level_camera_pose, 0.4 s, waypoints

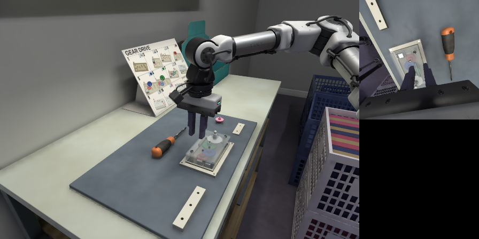R 49 321 527, -2 100 0, -84 -1 54, 22. Camera 418, 0 47 88, 100 0 0
R512580382498600500416499554022

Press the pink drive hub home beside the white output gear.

R529580417500600499407500537022
